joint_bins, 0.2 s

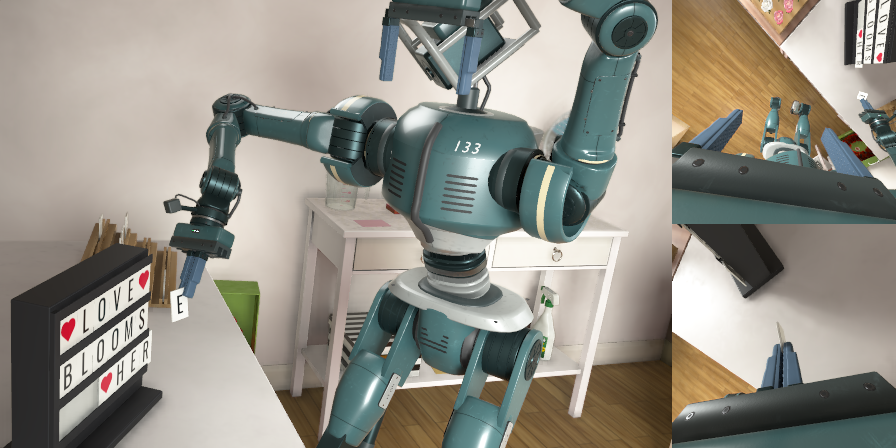R joints 98 88 -120 131 -122 46 -128, 400 -311 111, 50 19 -85, 9 -98 -16, 2. L joints 160 13 -132 68 -25 106 -143, 399 121 556, 0 0 -100, 0 -100 0, 110. Torso joints 386. Base. Camera 1288 646 637, -78 -56 -28, -61 79 11

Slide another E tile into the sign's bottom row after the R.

120 93 122 107 92 99 128 0 128 128 128 129 128 128 128 255 128 128 128 128
